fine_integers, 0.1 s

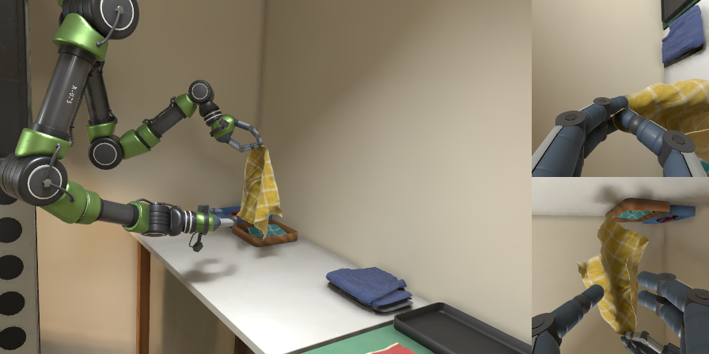R 440 -77 975, 80 59 -12, -59 81 0, 35, tips 0 -26 145, 12 26 146, -12 25 146. L 572 21 1180, 83 -45 -34, -41 -5 -91, 0, tips 0 3 144, 12 -1 146, -12 -3 147. Base. Camera -37 -1337 1376, 42 89 -20, 91 -42 6
43960,-7712,97511,-5306,16281,4758,3487,0,-2618,14522,1151,2617,14622,-1151,2541,14650,57186,2103,118005,-13776,17817,-14465,0,0,330,14373,1151,-63,14627,-1152,-302,14696,0,0,0

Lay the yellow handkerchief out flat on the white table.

45077,-6239,97259,-5627,16036,5161,3769,0,-2789,14573,1151,2732,14652,-1152,2656,14682,57175,2093,118012,-13789,17809,-14470,40,0,-2033,12914,1151,1906,13492,-1152,1913,13461,18,0,1
